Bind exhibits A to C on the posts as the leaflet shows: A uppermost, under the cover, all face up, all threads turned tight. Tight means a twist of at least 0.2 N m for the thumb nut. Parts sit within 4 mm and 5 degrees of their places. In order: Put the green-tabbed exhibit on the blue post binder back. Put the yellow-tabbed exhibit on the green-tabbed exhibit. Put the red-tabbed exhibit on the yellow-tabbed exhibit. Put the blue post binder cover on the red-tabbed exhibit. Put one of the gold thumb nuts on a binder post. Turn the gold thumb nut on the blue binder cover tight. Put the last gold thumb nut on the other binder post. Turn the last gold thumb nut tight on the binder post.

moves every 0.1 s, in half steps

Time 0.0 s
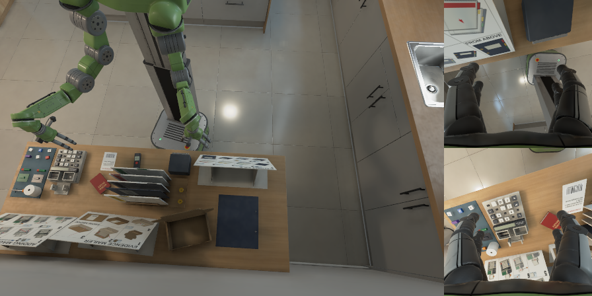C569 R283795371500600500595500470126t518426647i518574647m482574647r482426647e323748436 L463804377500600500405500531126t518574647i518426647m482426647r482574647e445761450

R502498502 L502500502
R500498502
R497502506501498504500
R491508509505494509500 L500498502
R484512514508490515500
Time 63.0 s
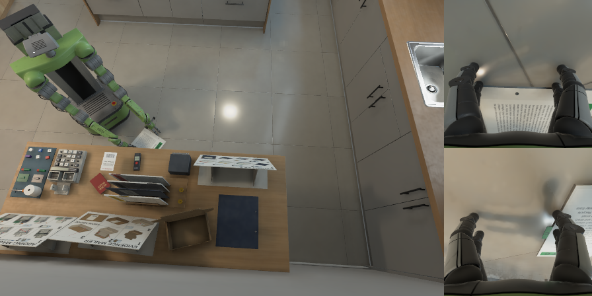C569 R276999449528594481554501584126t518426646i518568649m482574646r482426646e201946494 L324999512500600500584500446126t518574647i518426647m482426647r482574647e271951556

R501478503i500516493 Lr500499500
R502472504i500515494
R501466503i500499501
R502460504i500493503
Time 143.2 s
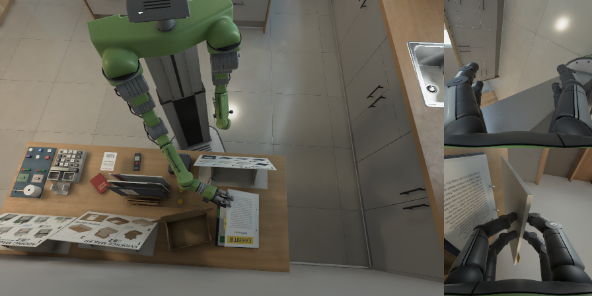C569 R509813294587529461535406507000t519493645i518508646m482508647r482493645e415779383 L492876473485557581517582445126t519574647i518426646m482426647r482574647e497775463

hold
hold
hold
hold
R498498500
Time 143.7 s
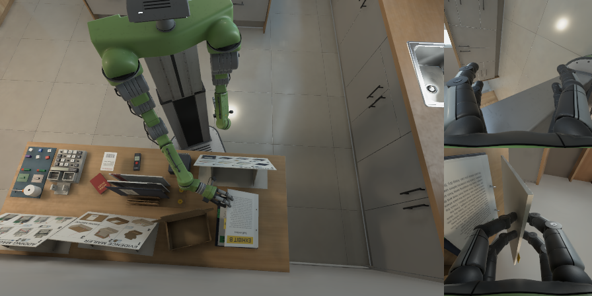C569 R509813294587529461535406507000t519493645i518508646m482508647r482493645e415779383 L492876473485557581517582445126t519574647i518426646m482426647r482574647e497775463

hold
hold
hold
R500506502498500500500
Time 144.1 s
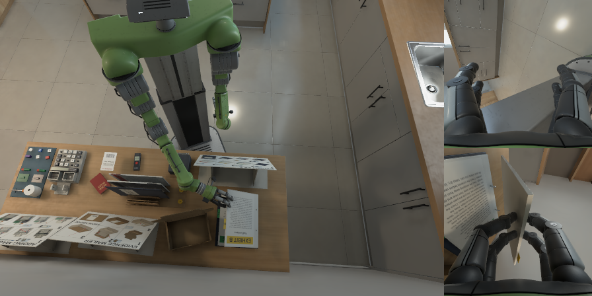C569 R508813294587530461535407507000t519493645i518508646m482508647r482493645e415779383 L492876473485557581517582445126t519574647i518426646m482426647r482574647e497775463

R500516502496500499500i500455460m500455463
R499526504
R497530504496502499500
R498526502
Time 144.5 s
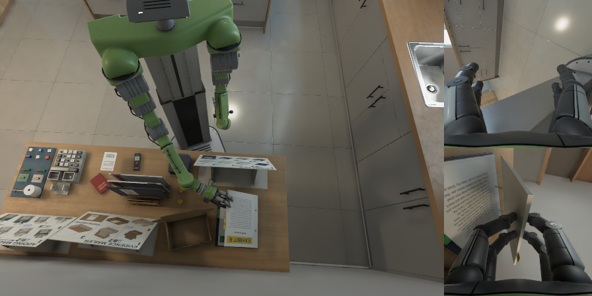C569 R509819294587529460535407509000t519493645i518508646m482508647r482493645e415779382 L492876473485557581517582445126t519574647i518426646m482426647r482574647e497775463

R494522501500502500500
R488528502506504503500
R479534503509506505500
R477538503513506510500
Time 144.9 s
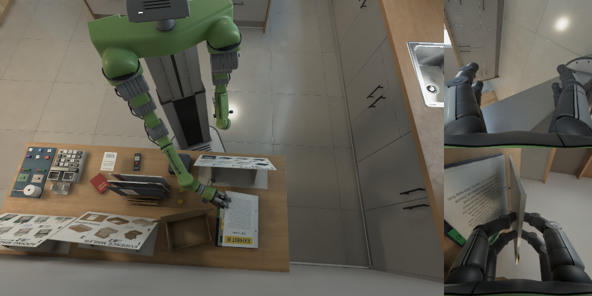C569 R506826294585534459538408503000t519493645i518508646m482507646r482492645e415780382 L492876473485557581517582445126t519574647i518426646m482426647r482574647e497775463

R477540503515506510500
R481542503515506510500
R483544504514506512500m500458465r500541470
R488540502512504514500
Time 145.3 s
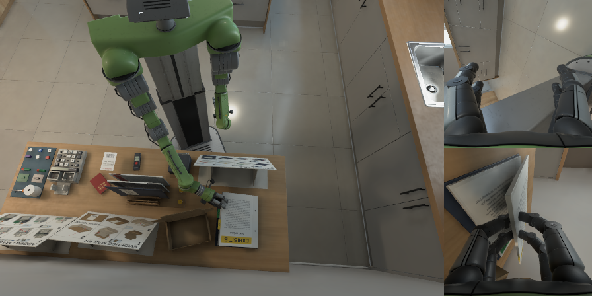C569 R503835294580545460545411491000t519491646i518506644m482505645r482490647e416779382 L492876473485557581517582445126t519574647i518426646m482426647r482574647e497775463

R492536503512504514500t500529482i500458463m500459467r500542468
R494536501510504514500
R496536501510502514500t500531481i500459465m500460468r500543467
R496530501510502512500
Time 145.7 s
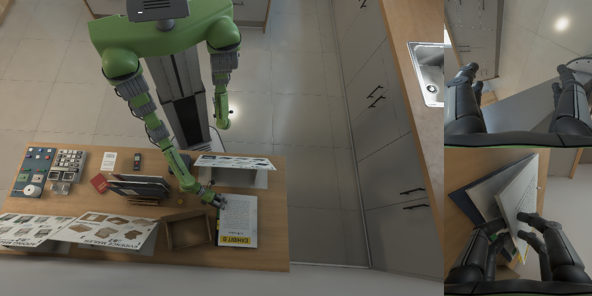C569 R501842294576553462552416484000t519489647i518505644m482505645r482489647e417778379 L492876473485557581517582445126t519574647i518426646m482426647r482574647e497775463

R498522500509502509500
R498516500i500460467m500461470r500544466
hold
Rt500533479r500545464
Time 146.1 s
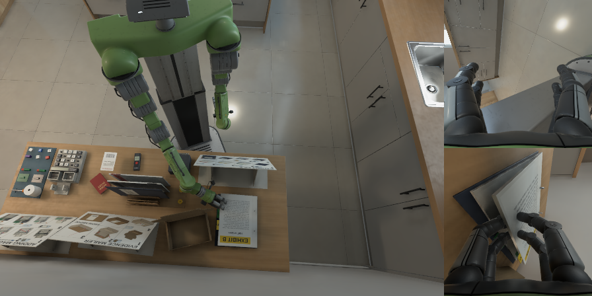C569 R501844294575554462552416482001t519489648i518505644m482505645r482489648e418778378 L492876473485557581517582445126t519574647i518426646m482426647r482574647e497775463

hold
R500508500505500509500
R500510502508498515500
R500510502511498522500i500461468
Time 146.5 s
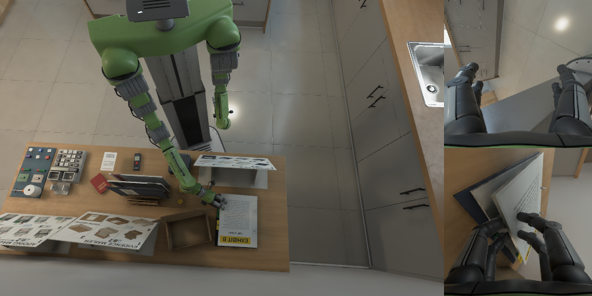C569 R501844294574557464554418481001t519488648i518505644m482505645r482489648e418778378 L492876473485557581517582445126t519574647i518426646m482426647r482574647e497775463

R500514502514500526500
R500518502516500527500t500527485i500468478m500469480r500537475
R498518502513498522500t500510496i500488495m500488495r500514494 L500500498
R497516504t500501500i500500501m500499501r500499500
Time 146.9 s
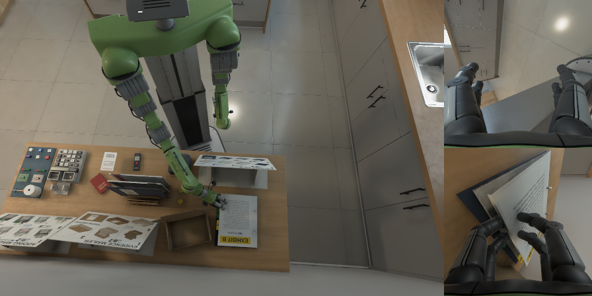C569 R501845294568564466561424478006t519484649i518506643m482506644r482487648e420776376 L492876473485557581517582445126t519574647i518426646m482426647r482574647e497775463

Rt500501499i500501501m500501501
Rt500503498i500502501m500502501r500499499
Rt500502498i500501500m500501500r500499499
Rt500500498i500502500m500502500r500497499
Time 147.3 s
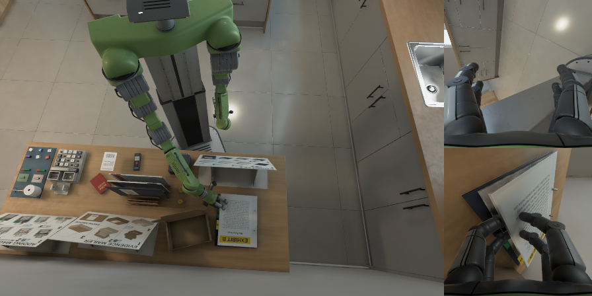C569 R501847295566568468564427476012t519482648i518510644m482510645r482485648e421776375 L492876473485557581517582445126t519574647i518426646m482426647r482574647e497775463

Ri500502500m500502500
Ri500503500m500503500r500496500
R498498500t500501499i500506501m500506501r500498500
R493498503t500500499i500507502m500507501r500498500
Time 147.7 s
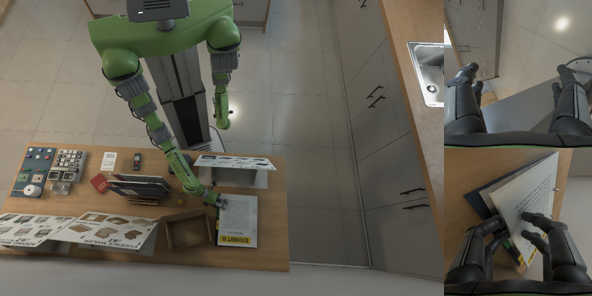C569 R501847295565569469565428476017t519481647i518514645m482514646r482482648e421776375 L492876473485557581517582445126t519574647i518426646m482426647r482574647e497775463

R485498506t500501499i500504502m500505501r500500499
R478496511t500500499i500504501m500504501r500498499
R472496514r500499499
R467496518t500499499i500503500m500503500r500498500
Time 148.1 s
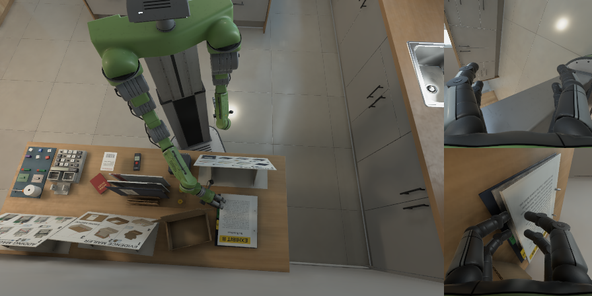C569 R496846297565569469565428476023t519480646i518519646m482519647r482481646e418776378 L492876473485557581517582445126t519574647i518426646m482426647r482574647e497775463

R461492519
R459486520
R459474520t500499501
R463454517t500500501
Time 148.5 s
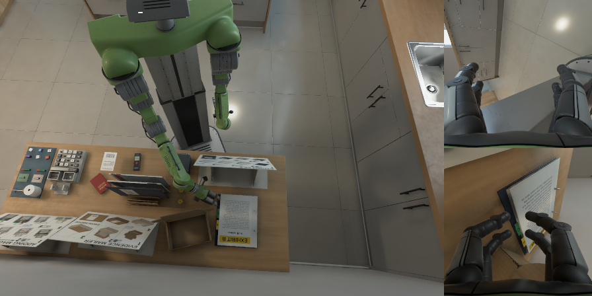C569 R487842301565569469565428476025t519479646i518520646m482520646r482480647e413777385 L492876473485557581517582445126t519574647i518426646m482426647r482574647e497775463

R474426510
R486402502
R495388491
R502392484504498503500t500503500i500498500m500498500r500503500
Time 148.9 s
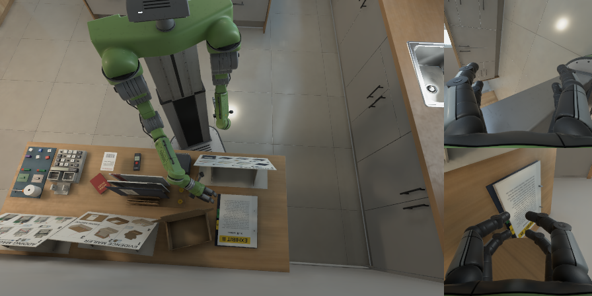C569 R485822301565569468565428476024t519480647i518520646m482520646r482480647e410774390 L492876473485557581517582445126t519574647i518426646m482426647r482574647e497775463

R512414488509492507500t500505500i500496500m500496500r500505500
R519438497516484514500m500496500
R521462507519480521500t500501500i500499500m500499500r500501500
R522470513520480527500t500506498i500491497m500491497r500510497
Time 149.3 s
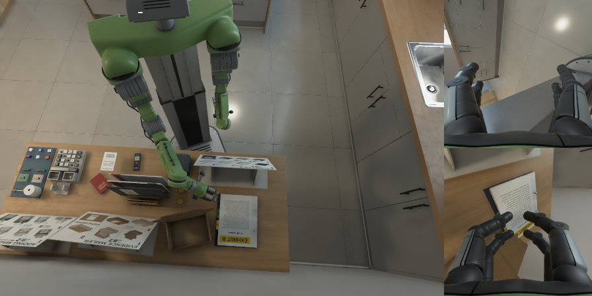C569 R487811301561577481573436476017t519484647i518517646m482517646r482484647e415769382 L492876473485557581517582445126t519574647i518426646m482426647r482574647e497775463

R524460516518484531500t500501500i500499500m500498500r500501500
R529436512512492532500t500504499i500495499m500495499r500506498
R537414509503506525500t500498501i500502502m500502502r500496501
R542400506494518513500m500502501
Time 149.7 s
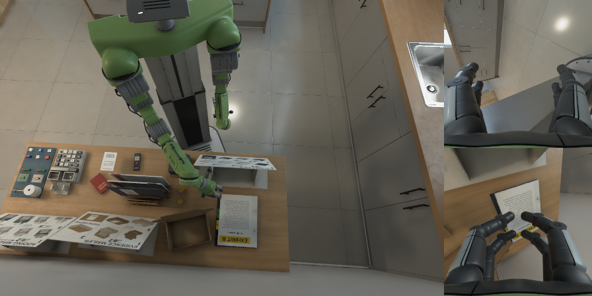C569 R494797304543589488585455473011t519487646i518514646m482513646r482488646e423761372 L492876473485557581517582445126t519574647i518426646m482426647r482574647e497775463

R540398502490528501500i500502501
R535398497487534490500
R525404491488534484500
R514410484488534482500
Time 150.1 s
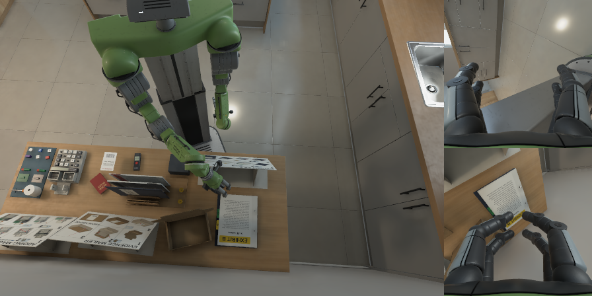C569 R501776302544585470574447458013t519485647i518515647m482515647r482485646e427756373 L492876473485557581517582445126t519574647i518426646m482426647r482574647e497775463

R500416472490534482500
R489418462490534482500
R473424448490534486500
R458430438489536490500
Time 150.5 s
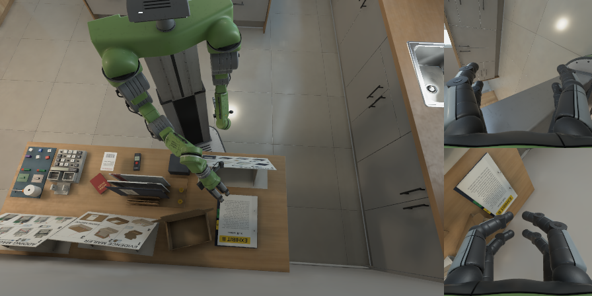C569 R497759292544577454555436446013t519485647i518515647m482515647r482485646e428753372 L492876473485557581517582445126t519574647i518426646m482426647r482574647e497775463

R441444429491534495500
R432456426494532499500
R422468426497530506500
R417476428499528508500
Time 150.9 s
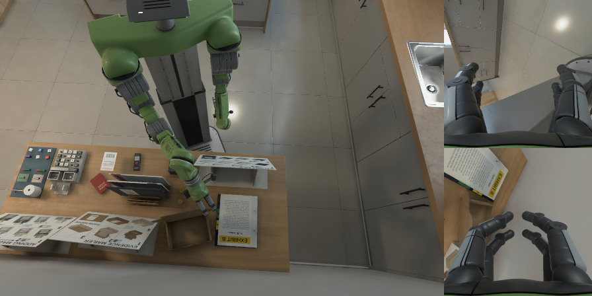C569 R485751279533575443544434438013t519485647i518515647m482515647r482485646e428748366 L492876473485557581517582445126t519574647i518426646m482426647r482574647e497775463

R413484433500526512500
R410490439502524514500
R405496444506522515500
R400500448508522515500
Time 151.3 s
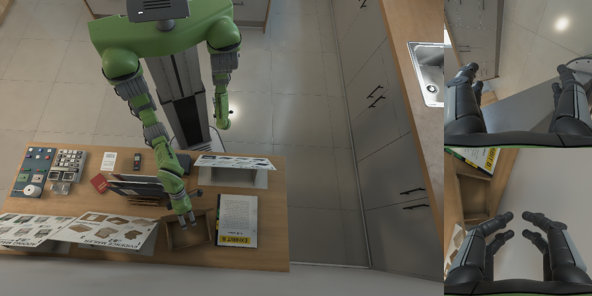C569 R463749264514580441537441428013t519485647i518515647m482515647r482485646e426744358 L492876473485557581517582445126t519574647i518426646m482426647r482574647e497775463

R398504453510522516500
R397508459514522518500
R396512467516522518500
R394516475518522519500
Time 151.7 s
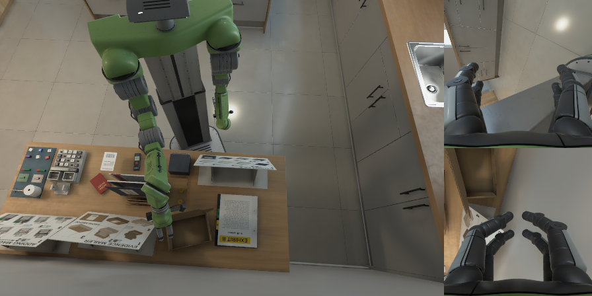C569 R440752255495586449532453417013t519485647i518515647m482515647r482485646e423738351 L492876473485557581517582445126t519574647i518426646m482426647r482574647e497775463

R393522483520522517500
R394528491522522515500e478486467
R401536502524524516500
R408544511526526514500
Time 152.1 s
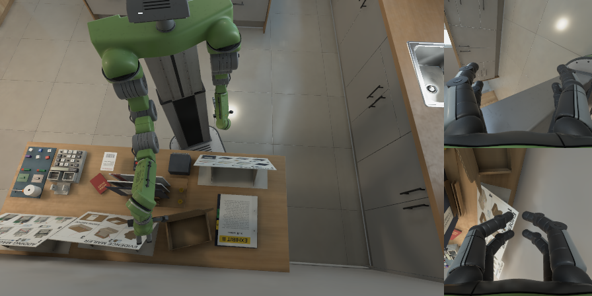C569 R418759254478592467521471407013t519485647i518515647m482515647r482485646e419735344 L492876473485557581517582445126t519574647i518426646m482426647r482574647e497775463

R422554521528526514500
R437562531529526512500
R452570542527528512500
R465572546525528512500
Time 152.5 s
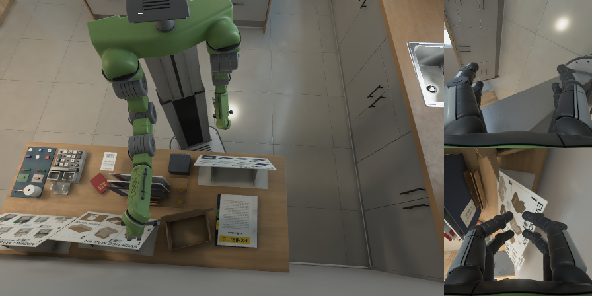C569 R405773262467594491503492400013t519485647i518515647m482515647r482485646e416733341 L492876473485557581517582445126t519574647i518426646m482426647r482574647e497775463

R478564543521522509500
R487546535515516506500
R493524521
hold
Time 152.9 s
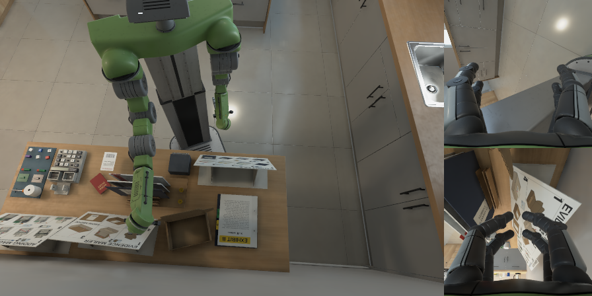C569 R403781268463593504494501400013t519485647i518515647m482515647r482485646e415735341 L492876473485557581517582445126t519574647i518426646m482426647r482574647e497775463

R500500502500500500500
hold
hold
hold
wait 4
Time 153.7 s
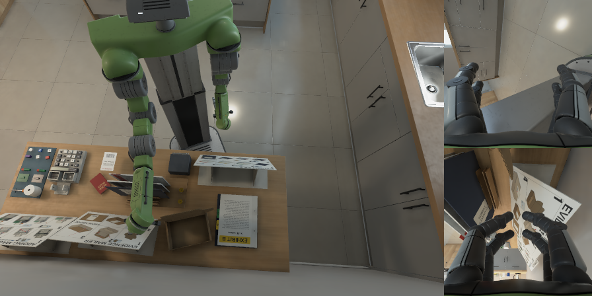C569 R403782267463593504494502400013t519485647i518515647m482515647r482485646e416735341 L492876473485557581517582445126t519574647i518426646m482426647r482574647e497775463

B497501500
B489506500
R499498506 B477513500
B465520500
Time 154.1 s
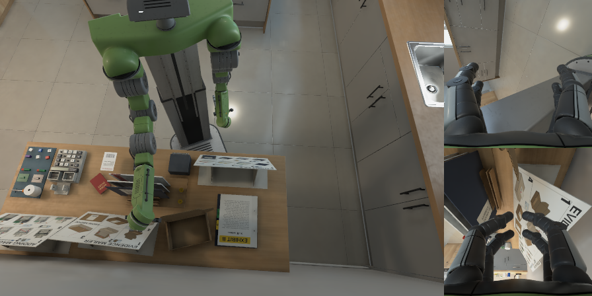C569 R403783273463593504494502400013t519485647i518515647m482515647r482485646e416735346 L493876479485557581517582446126t519574647i518426646m482426647r482574647e498775468

B456525501
B449529501
B445531501
B445531500
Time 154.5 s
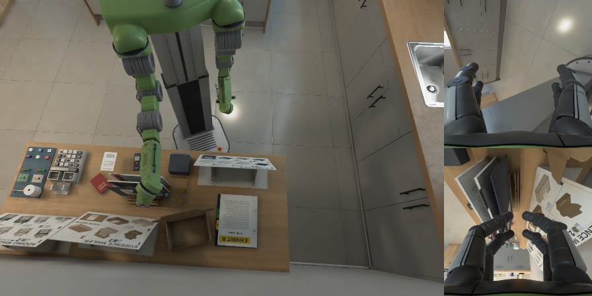C569 R408781300463593503494501400013t519485647i518515647m482515647r482485646e420735370 L497876505484557580517582445126t519574647i518426646m482426647r482574647e502775492

B448529500
B454525500
B462521501
B473515501
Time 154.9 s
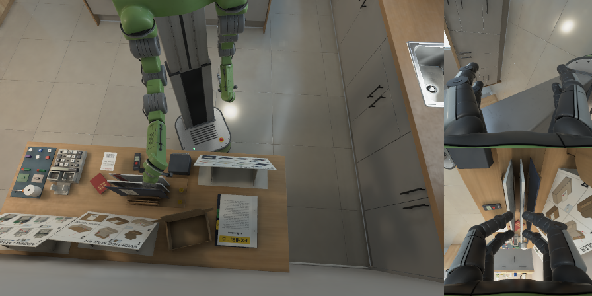C569 R412781321463593503494501400013t519485647i518515647m482515647r482485646e424735391 L501877526484557580517582445126t519574647i518426646m482426647r482574647e505775514

R499504494 B485509500
hold
hold
hold
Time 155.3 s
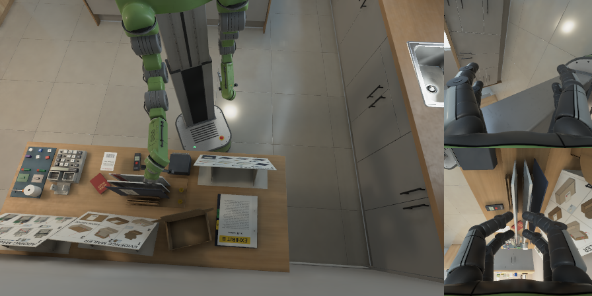C569 R412782322463593503494501400013t519485647i518515647m482515647r482485646e425735395 L501876528484557581517582445126t519574647i518426646m482426647r482574647e506775518

hold
hold
hold
hold
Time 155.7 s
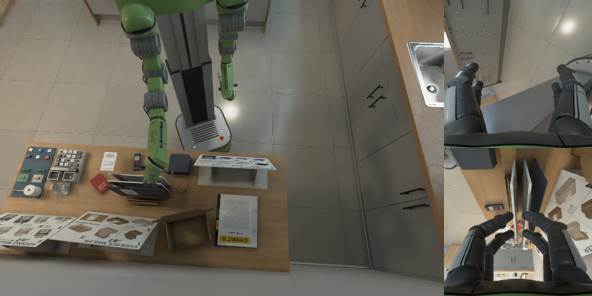C569 R412781322463593503494501400013t519485647i518515647m482515647r482485646e425735396 L501876528484557581517582445126t519574647i518426646m482426647r482574647e506775518

hold
hold
hold
R495514503m500499500r500501500
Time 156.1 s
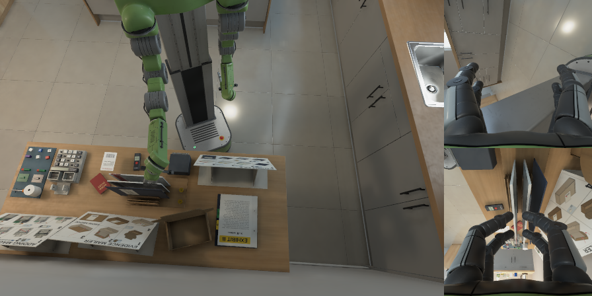C569 R412782322463593503494501400013t519485647i518515647m482515647r482485646e425735395 L501876528484557581517582445126t519574647i518426646m482426647r482574647e506775518

R490530511498500498500
R486550516497500495500
R483560518497502495500
R484560514
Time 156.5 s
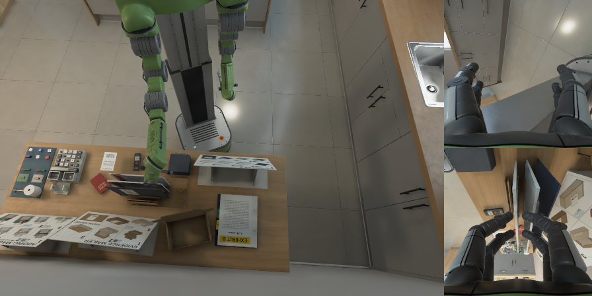C569 R409793325465594503493500400013t519485647i518515647m482514647r482486646e423741399 L501876528484557581517582445126t519574647i518426646m482426647r482574647e506775518

R485550508498500498500
R485540504
R487534504
R489526505
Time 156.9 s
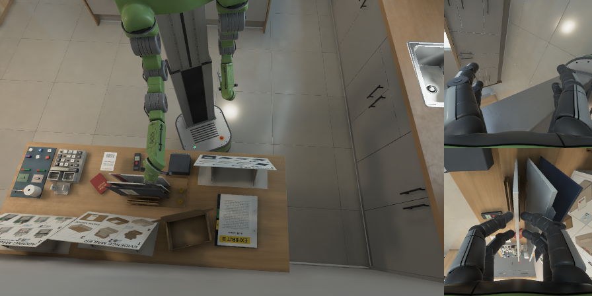C569 R407801325466594502494500400010t519485647i518512646m482514647r482486646e422745401 L501876528484557581517582445126t519574647i518426646m482426647r482574647e506775518

R492522503
hold
Ri500504501
Rt500505500i500502501m500495500r500504500
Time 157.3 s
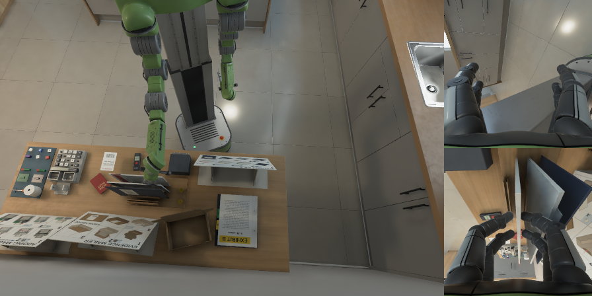C569 R406802326466594501494498400010t519485647i518512646m482514647r482486646e421747402 L501876528484557580517582445126t519574647i518426646m482426647r482574647e506775518

R498506498
R498506498t500505500m500495500r500504500
Rt500505500m500495500r500504500
Rt500503500m500499500r500504500
Rt500500499m500500499r500505500
